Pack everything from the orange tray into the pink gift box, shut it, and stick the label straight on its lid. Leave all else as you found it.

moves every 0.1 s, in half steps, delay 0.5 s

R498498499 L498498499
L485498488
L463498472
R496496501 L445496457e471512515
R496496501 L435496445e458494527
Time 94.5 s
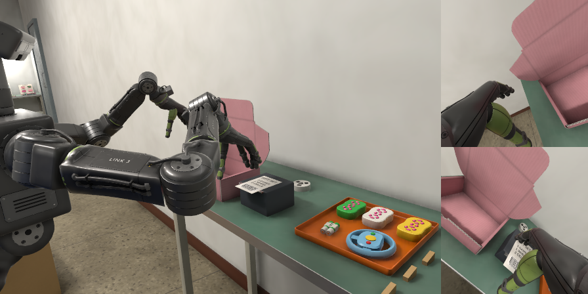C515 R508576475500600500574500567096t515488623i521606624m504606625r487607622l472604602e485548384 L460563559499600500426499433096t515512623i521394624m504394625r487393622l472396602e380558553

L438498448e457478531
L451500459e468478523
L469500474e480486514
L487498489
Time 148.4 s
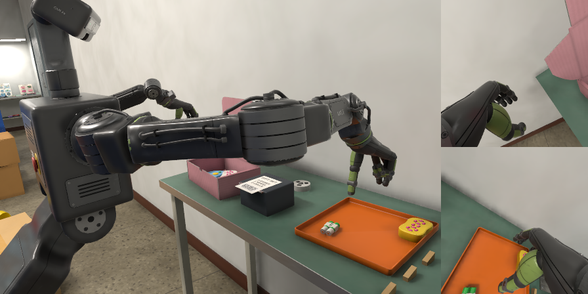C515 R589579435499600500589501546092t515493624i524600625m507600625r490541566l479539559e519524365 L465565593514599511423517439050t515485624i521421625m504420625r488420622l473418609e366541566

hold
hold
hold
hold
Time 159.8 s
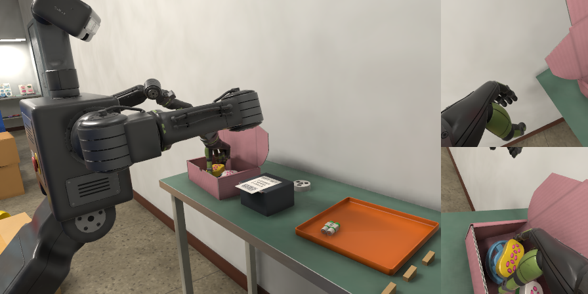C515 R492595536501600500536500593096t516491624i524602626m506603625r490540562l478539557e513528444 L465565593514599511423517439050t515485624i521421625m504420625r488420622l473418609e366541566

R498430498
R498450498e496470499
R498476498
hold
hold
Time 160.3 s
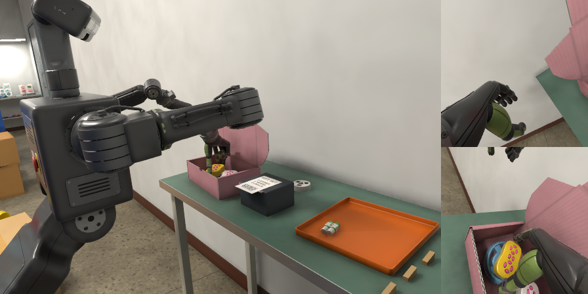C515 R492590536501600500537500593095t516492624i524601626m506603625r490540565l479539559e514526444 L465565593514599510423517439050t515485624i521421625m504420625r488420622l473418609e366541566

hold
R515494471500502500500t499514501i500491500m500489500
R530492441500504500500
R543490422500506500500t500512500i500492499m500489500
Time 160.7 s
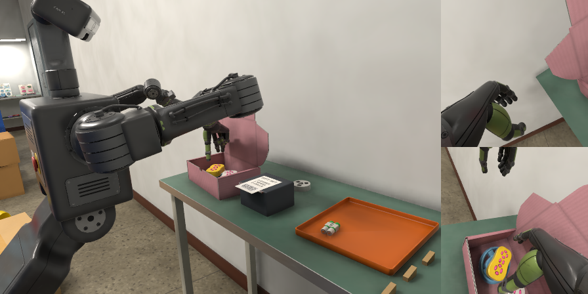C515 R492580536501600500537500593095t516492624i524601626m506603625r490540566l479539559e513519443 L465565593514599511423517439050t515485624i521421625m504420625r488420622l473418609e366541566

R545490410500508502500t500501499i500493499e535490418
R548490406500508500500t500502500i500497500m500495500e530486413
R548490408500508500500t500501500i500501500m500500499e524490411
R548490408500508500500t500507500i500499500m500498500e519492410
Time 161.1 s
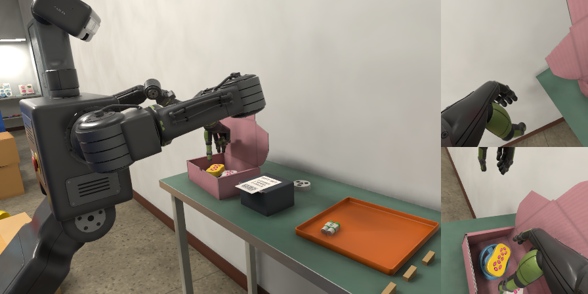C515 R493580534501600500537500593090t515495624i524599626m506600626r490540566l479539559e515519441 L465565593514599510423517439050t515485624i521421625m504420625r488420622l473418609e366541566

R548490408500508500500t500501500i500497500m500498500
R548492408498508502500t500506500m500495500r500500499
R550494409498510502500t500498500m500499500r500500501
R554494410500510500500
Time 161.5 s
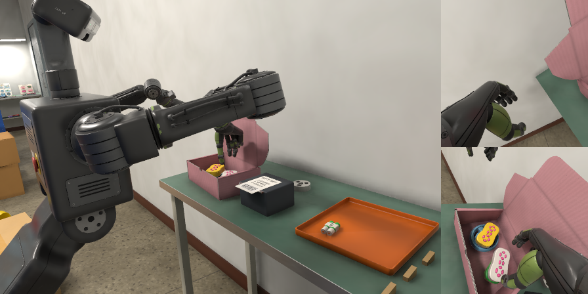C515 R504578513501600500543499590068t515505625i524588626m506588626r490540566l479539559e522517423 L465565593514599511423517439050t515485624i521421625m504420625r488420622l473418609e366541566

R555496412500508500500m500501500r500500501e489506405
R557500414498508500500e483504412
R560502417498508500500e480510417
R563504420500508500500e477516423
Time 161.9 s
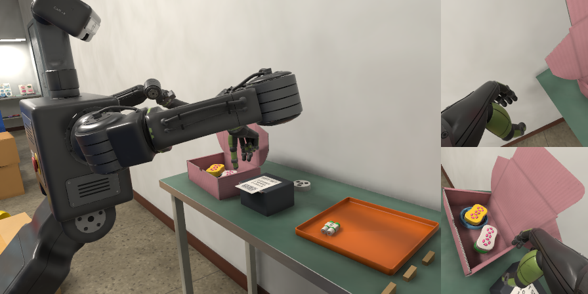C515 R515576494500600500549500587061t515510625i524587626m506585625r490540565l479539559e526517401 L465565593514599510423517439050t515485624i521421625m504420625r488420622l473418609e366541566

R565506421500508500500
R566508419500508500500
R563508420500508500500
R565506421500508500500
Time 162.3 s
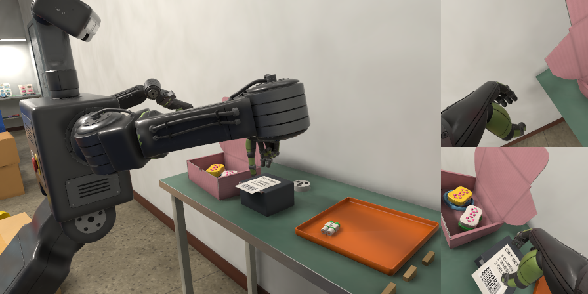C515 R527576475500600500554500584064t515507625i524586626m506586625r490540566l479539559e524518380 L465565593514599511423517439050t515485624i521421625m504420625r488420622l473418609e366541566

R565506423500508500500
R565506423500510500500
R562506426500510500500
R551506438500506500500
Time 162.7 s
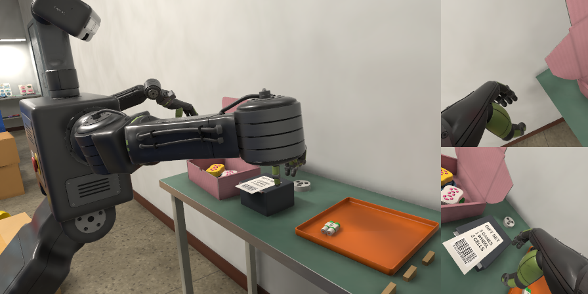C515 R542578457500600500559500580064t515507625i524586626m506586625r490540566l479539559e518523363 L465565593514599511423517439050t515485624i521421625m504420625r488420622l473418609e366541566

R535504453498504500500
R518500473
hold
hold
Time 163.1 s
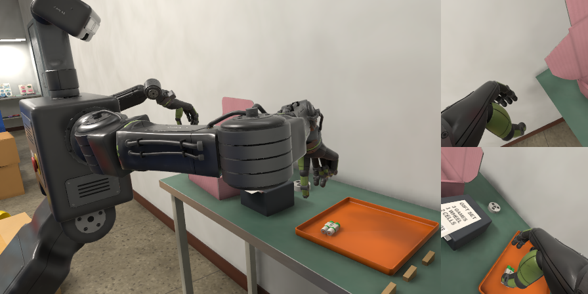C515 R557580440500600500565500576064t515507625i524586626m506586625r490540566l479539559e511527352 L465565593514599511423517439050t515485624i521421625m504420625r488420622l473418609e366541566

hold
hold
hold
R498498502
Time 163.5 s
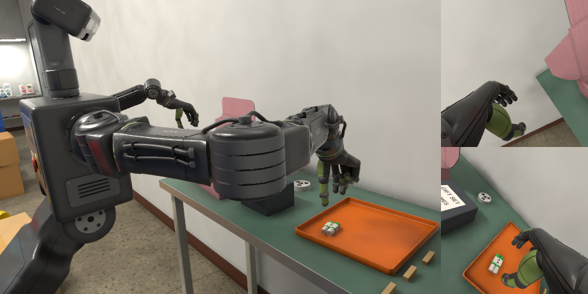C515 R563581432500600500567500574064t515507625i524586626m506586625r490540566l479539559e508528349 L465565593514599511423517439050t515485624i521421625m504420625r488420622l473418609e366541566

hold
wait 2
R496520501502502500500
R496546501e501500504
R496558501
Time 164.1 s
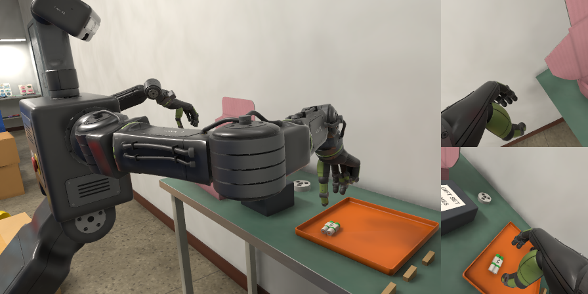C515 R563581432500600499567500574064t515507625i524586626m506586625r490540566l479539559e509528349 L465565593514599511423517439050t515485624i521421625m504420625r488420622l473418609e366541566

R498556502500502498500
R496550501
R496540499
R498534500
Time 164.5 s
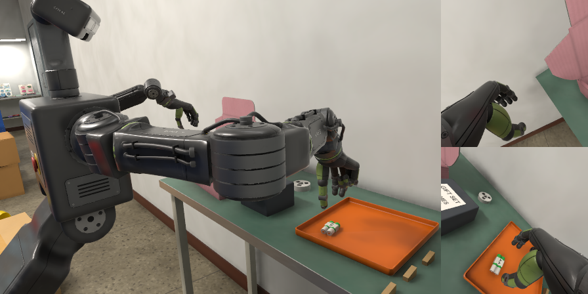C515 R563584433500600500567500574064t515507625i524586626m506586625r490540566l479539559e509528349 L465565593514599511423517439050t515485624i521421625m504420625r488420622l473418609e366541566

R500530500
R498518498
R498504498
hold
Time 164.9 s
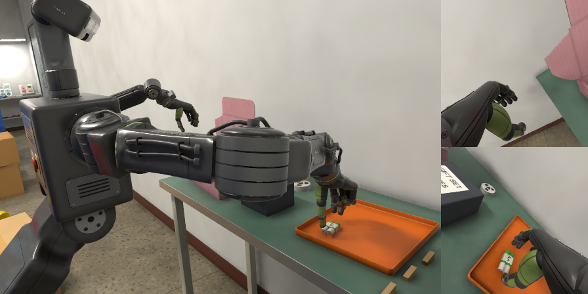C515 R563595433500600500568500573064t515507625i524586626m506586625r490540566l479539559e510530350 L465565593514599511423517439050t515485624i521421625m504420625r488420622l473418609e366541566

hold
Rt500504500i500496500m500495500
hold
Rt500504500i500496500m500495500
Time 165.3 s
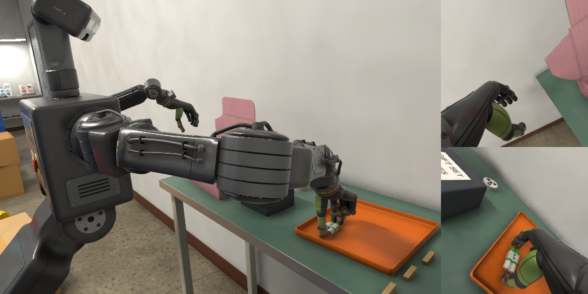C515 R563602433500600500568500573064t515507625i524586626m506586625r490540566l479539559e511531351 L465565593514599511423517439050t515485624i521421625m504420625r488420622l473418609e366541566

Rt500504500i500496500m500495500
Rt500504500i500496500m500495500
Rt500504500i500495500m500495500
Rt500504500i500495500m500495500
Rt500499500i500494500m500499500
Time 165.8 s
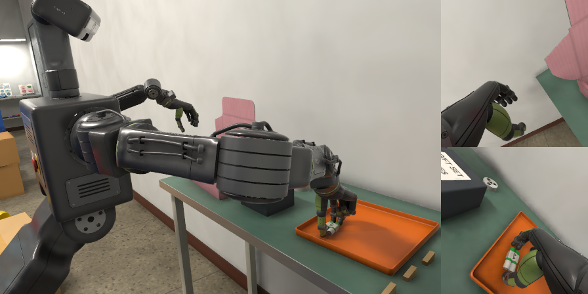C515 R563602433500600500568500573057t515510625i524583626m506582625r490540566l479539559e511531351 L465565593514599511423517439050t515485624i521421625m504420625r488420622l473418609e366541566

Ri500494500m500501500
Rt500508499i500497499m500496499r500500499
Rt501519497i499494498m500492498r500500497l501500498
Rt502526495i499491498m500489497
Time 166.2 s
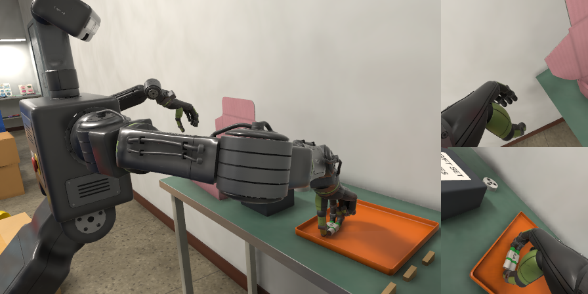C515 R563602433500600500568500573048t515514625i524578626m506577625r490540566l479539559e511531351 L465565593514599511423517439050t515485624i521421625m504420625r488420622l473418609e366541566

Rt502523496r500500497l501500497
Rt502523496i499488498m500488497r500500497
Rr500500497l501500497
Rr500500497
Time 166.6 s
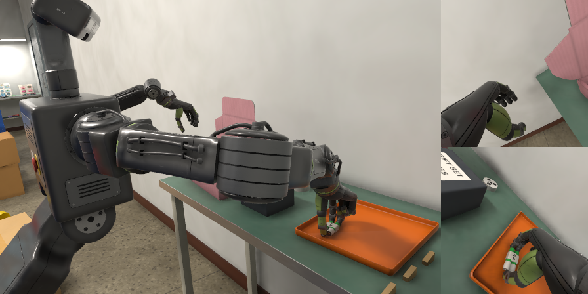C515 R563602433500600500568500573048t515512625i524574626m506576625r490540566l479539559e511531351 L465565593514599511423517439050t515485624i521421625m504420625r488420622l473418609e366541566

hold
R498480500i499489498m499489497r500501497l500500498
R498448500
R496418501
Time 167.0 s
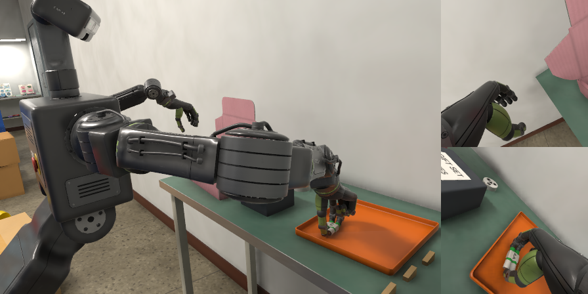C515 R563602433500600500568500573044t515516624i524575625m507575625r490540562l479539556e511531351 L465565593514599511423517439050t515485624i521421625m504420625r488420622l473418609e366541566

R492398506500498500500r499501498l500501499
R479404522500494500500
R459424546500492500500e511474517
R442452567500490500500r500501499l500501499
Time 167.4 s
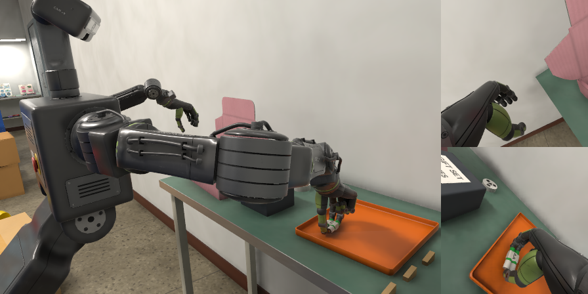C515 R563599433500600500568500573044t515515624i524575625m506575625r490540559l479539553e510531351 L465565593513599511423517439050t515485624i521421625m504420625r488420622l473418609e366541566

R433476577500486500500
R430494582500486502500
R427498584500486502500r500502499l500501499
R428498582500486500500
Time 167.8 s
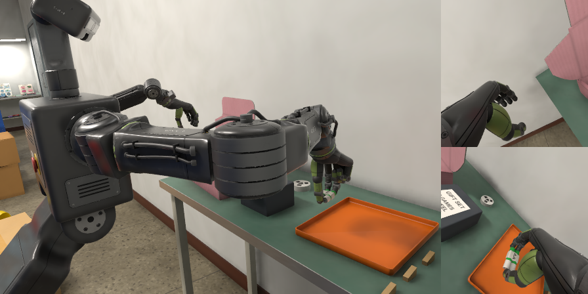C515 R559579437500600501566499575044t515515624i524575625m506575625r490541557l479540552e509528349 L465565593514599511423517439050t515485624i521421625m504420625r488420622l473418609e366541566

R428498582500486500500e530478564
R428498580500486500500
R430498582502486500500
R433500585502486500500
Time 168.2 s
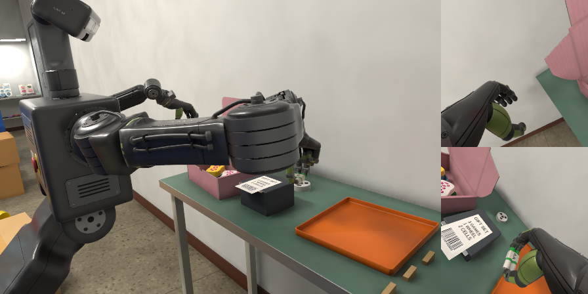C515 R547575452500600500560500580044t515515624i524575625m506575625r490542556l478541551e514523357 L465565593514599511423517439050t515485624i521421625m504420625r488420622l473418609e366541566

R437502586500486500500e519486595
R441502589500486500500e512484599
R444502592502486500500
R446504592502486500500
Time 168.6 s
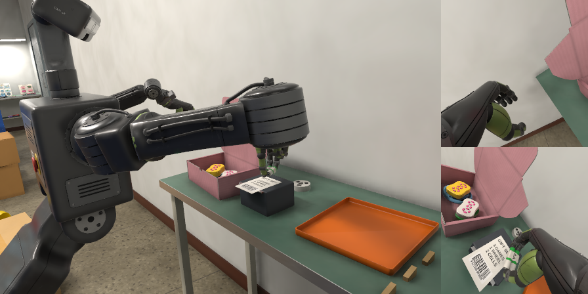C515 R529575472500600500549500587044t515515624i524575625m506575625r490544556l478542550e521519372 L465565593514599511423517439050t515485624i521421625m504420625r488420622l473418609e366541566

R448504593502486500500
R455504582500486500500
R464502566500490498500e488502571
R476502542502494498500e489498547
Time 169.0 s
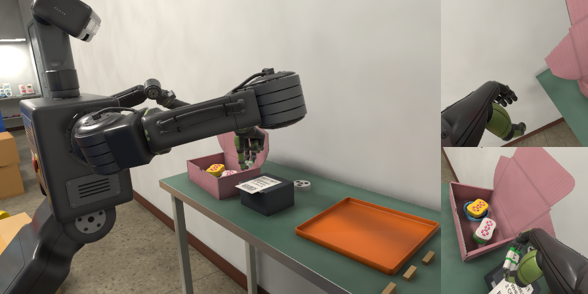C515 R517576490500600499541501591044t515515624i524575625m506575625r490544556l478542550e525516393 L465565593513599511423517439050t515485624i521421625m504420625r488420622l473418609e366541566

hold
hold
R501496496
hold
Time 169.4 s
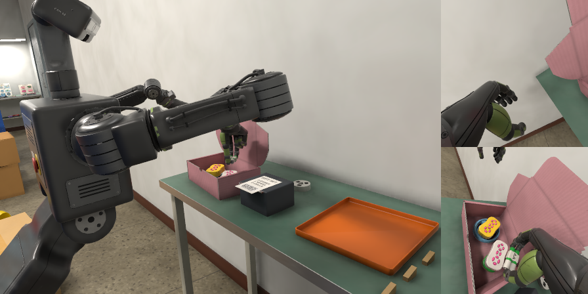C515 R506577510499600499531501595044t515515624i524575625m506575625r490544556l478542550e524517415 L465565593514599511423517439050t515485624i521421625m504420625r488420622l473418609e366541566

R498510498
R498534498
R499550496
R501550496
